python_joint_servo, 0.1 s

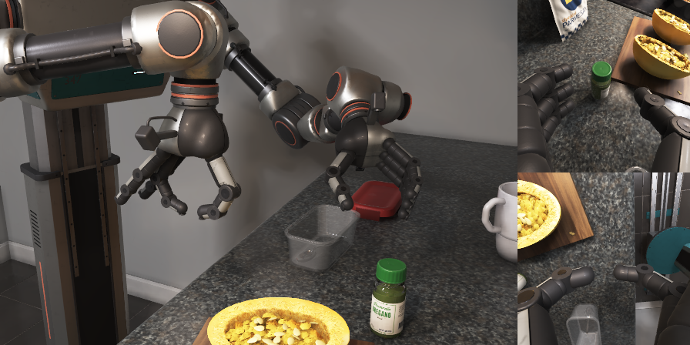R joints 81 27 -74 73 -106 102 25, 632 -172 1075, 3 -8 -100, -95 -31 -1, 19, tips 0 -19 129, 23 103 129, 0 18 131, -23 100 131. L joints 45 15 -26 78 -130 56 -109, 765 55 1077, 66 -56 -50, -65 -76 0, 68, tips 0 44 145, 23 -42 147, 0 -42 147, -23 -42 147. Torso joints 789. Base. Camera 1180 -570 1365, -69 65 -32, 68 73 1
right.servo_j([1.419, 0.475, -1.283, 1.283, -1.851, 1.773, 0.442])
right.gripper.move(0.019)
right.move_thumb(0.000, -0.019, 0.129)
right.move_index(0.023, 0.103, 0.129)
right.move_middle(0.000, 0.018, 0.131)
right.move_ring(-0.023, 0.100, 0.131)
left.servo_j([0.786, 0.269, -0.457, 1.356, -2.274, 0.976, -1.910])
left.gripper.move(0.068)
left.move_thumb(0.000, 0.044, 0.145)
left.move_index(0.023, -0.042, 0.147)
left.move_middle(0.000, -0.042, 0.147)
left.move_ring(-0.023, -0.042, 0.147)
torso.move(0.789)
base.move(0.000, 0.000, 0.000)

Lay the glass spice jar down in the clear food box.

right.move_index(0.023, 0.102, 0.129)
right.move_middle(0.000, 0.017, 0.131)
right.move_ring(-0.023, 0.103, 0.128)
left.servo_j([0.785, 0.269, -0.456, 1.358, -2.276, 0.975, -1.907])
left.gripper.move(0.069)
